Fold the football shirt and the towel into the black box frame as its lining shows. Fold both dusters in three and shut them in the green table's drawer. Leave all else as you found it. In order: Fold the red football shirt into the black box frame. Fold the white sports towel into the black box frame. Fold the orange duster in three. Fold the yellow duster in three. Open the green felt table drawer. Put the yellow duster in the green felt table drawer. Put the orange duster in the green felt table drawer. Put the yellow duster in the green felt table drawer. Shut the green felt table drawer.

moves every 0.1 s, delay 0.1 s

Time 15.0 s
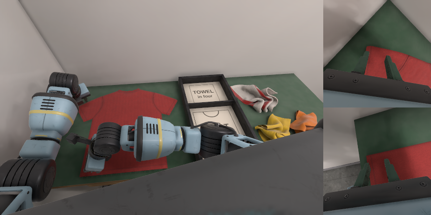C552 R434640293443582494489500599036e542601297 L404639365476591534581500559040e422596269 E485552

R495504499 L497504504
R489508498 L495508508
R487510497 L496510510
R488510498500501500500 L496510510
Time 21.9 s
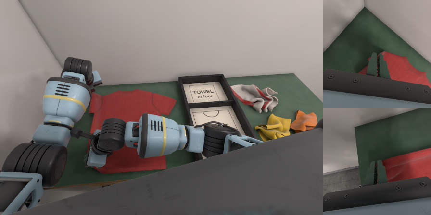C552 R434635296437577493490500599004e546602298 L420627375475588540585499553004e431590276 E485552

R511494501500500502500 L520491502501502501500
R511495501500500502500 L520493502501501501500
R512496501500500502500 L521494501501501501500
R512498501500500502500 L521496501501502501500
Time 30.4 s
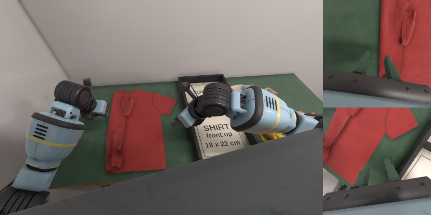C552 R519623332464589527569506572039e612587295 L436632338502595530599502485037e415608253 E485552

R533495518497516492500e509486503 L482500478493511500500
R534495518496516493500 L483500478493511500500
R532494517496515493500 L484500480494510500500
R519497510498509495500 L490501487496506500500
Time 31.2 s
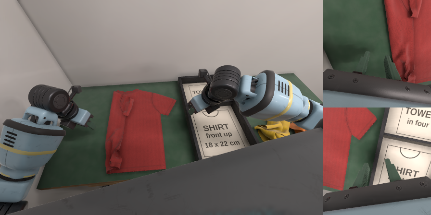C552 R535620341483594529586500551040e615581296 L428632328507598519594499467037e407607248 E485552

R493505508500506500500 L509502497500495500500
R488509516499512499500 L522504493500492500500
R486511520499514499500 L530506492499490501500
R487510521499514500500 L532505492499490501500
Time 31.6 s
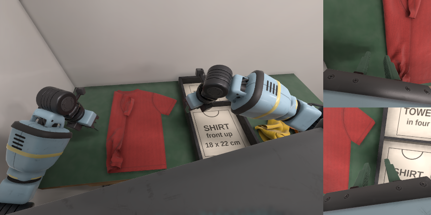C552 R531623347488595530592500538037e608585300 L436633326505598519597500477034e412610248 E485552

R487510521499514500500 L532504492499490500500
R486510521499514500497 L530505492499490500496
R486510521500514500500 L530505492499490501500
R487511520500515499500 L531505491500491501500
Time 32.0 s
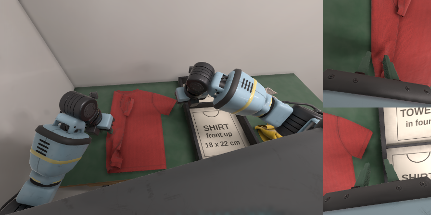C552 R525628356494595530598500518034e596589304 L450635322501598518600500492030e422613248 E485552

R488511518499514500500 L534505486500493500500
R488510517499514500500 L537506481500495500500
R488509517499514500500 L539506479500496500500
R487510516499513500500 L539507478500496500497
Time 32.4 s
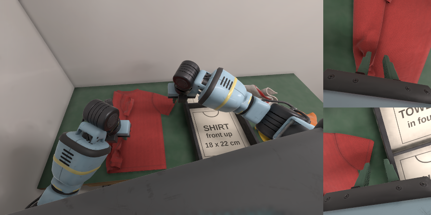C552 R520632364501596529600500496034e584591307 L466638315499598518600500501030e432617245 E485552

R488510516499513500500 L539507478500497500500
R488510516499514500500 L539506479499497500500
R488510517499514501500 L539506479499496499500
R487510517499513501500 L539507479500496499500
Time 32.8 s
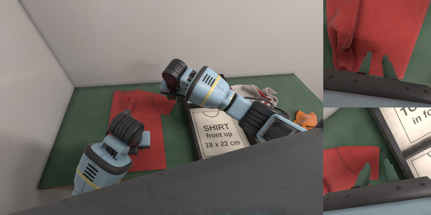C552 R514637371507596526597500475034e572592310 L483640306499598517600500507027e442620240 E485552

R488511516499513500500 L539507478500497500500
R488510515499513500500 L536506480500497500500
R493505509500508500500 L522503488
R498501503 L508501496
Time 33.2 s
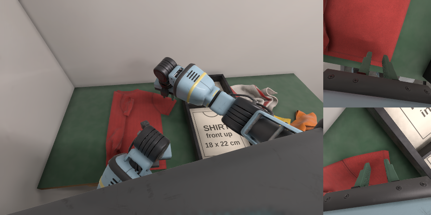C552 R510641377510597523592500460034e562590311 L497642298498598517599500511027e450621237 E485552

hold
R500500500
R500501500 L500501500
R503504502 L502503499
R507507505 L505505498
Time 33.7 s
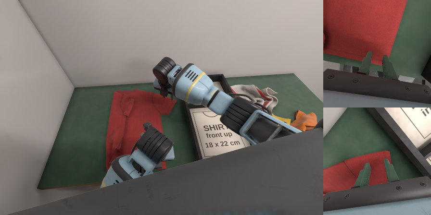C552 R510641377511597523591500459034e561590311 L498643298498598517599500511027e452622236 E485552

R509509507 L507506498
R509509507 L508506498
R509509506 L508507497e499500502
R508507506 L507506497e496500504
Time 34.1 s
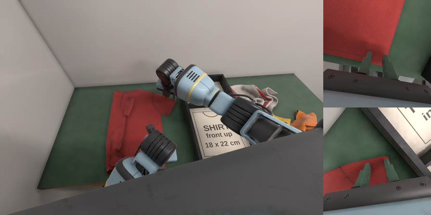C552 R514645380511597523591500459034e562590311 L501645297498598517599500511027e453622236 E485552

R505505504 L503504499
hold
hold
hold
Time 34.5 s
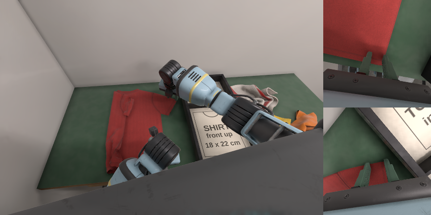C552 R516646381511597523591500459034e562590311 L502647296498598517599500511027e452622236 E485552

hold
R500501500 L500501500
R500503500 L500502500
R500504500 L500503500
R500504500 L500504500
R500503500 L500504500
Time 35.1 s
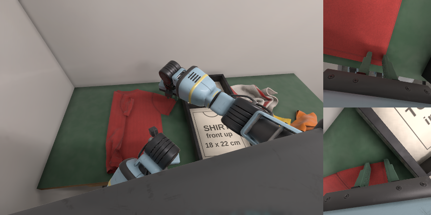C552 R516647381511597523591500459034e562590311 L502648296498598517599500511027e452622236 E485552

R500504499 L500503500
L500503500
L500504500
hold
L500503500
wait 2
R500503500 L500502500
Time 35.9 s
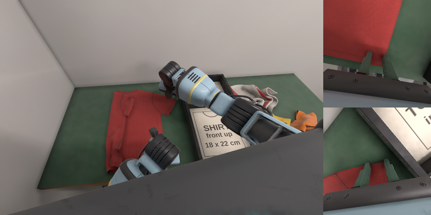C552 R516647382511597524591500459034e561590311 L502648296498598518599500511027e452622236 E485552

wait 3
R500503500500500500495 L500502500500500500496
R499503500 L499502500
R498503501500500500490 L498503500500500500492
R498503501
R498503501500500500497 L498503500500500500497
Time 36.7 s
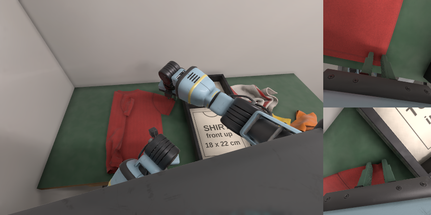C552 R515647382511597524591500459024e561590311 L502648296498598518599500511019e452622236 E485552

R497503501
R498503501500500500495 L498503500499500500496
R498504501
R498504501500500501495 L498503500500500500496
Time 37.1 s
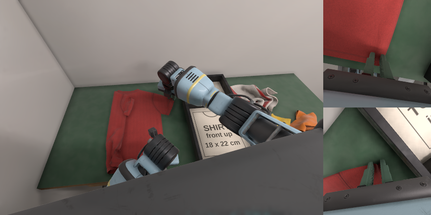C552 R514647382511596524591499459017e560590312 L501648296498598517599500511014e451622236 E485552

R497503501 L497503500
R498503501500500500497 L497503500500500500497
R497504501
R497503501500500500497 L498504500499499500497
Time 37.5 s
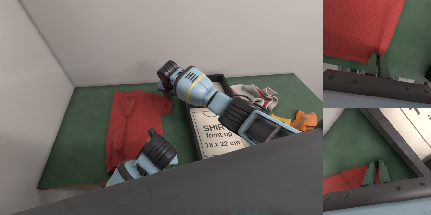C552 R514647382511596524591500459010e559589312 L500648296498598518599500511006e450622235 E485552

R497503501 L497503500
R498504501
R497504501 L497504500
hold
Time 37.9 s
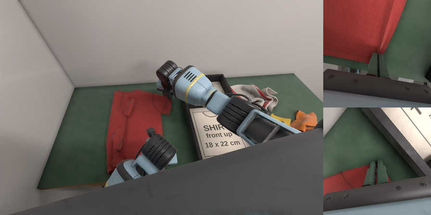C552 R513647383511596524591500459006e558589312 L500648296498598517599500511002e450622235 E485552

L497503500
hold
hold
R499503501
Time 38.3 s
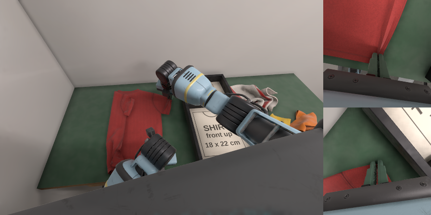C552 R513647383511596524591500459006e557589312 L500648296498598517599500511002e450622235 E485552

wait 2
R499503500
hold
R498499500500499500500 L498501499500500499500
R495490500502498500500 L497498499500500497500
R493482500504496500500 L497494500500500496500
R492479499504496500500 L497491500501500495500
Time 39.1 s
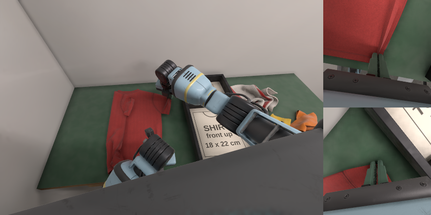C552 R511644383510596526592500461005e559589312 L499647296501598518599497511002e449623234 E485552

R490480499503496500500 L496491499501500495500
R489480500503496499500 L496492499500501495500
R488481499504496499500 L496492500500501494500
R486482499504496500500 L495492500501500494500
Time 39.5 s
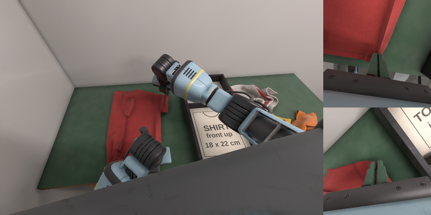C552 R507635382509594532595502467005e559587313 L497643296509598519599489511002e447623232 E485552

R485484498503496500500 L494493499501500495500
R483484498503496499500 L494493499500500495500
R482486499504496499500 L493493499500500495500
R482487499504495499500 L493494499500500495500
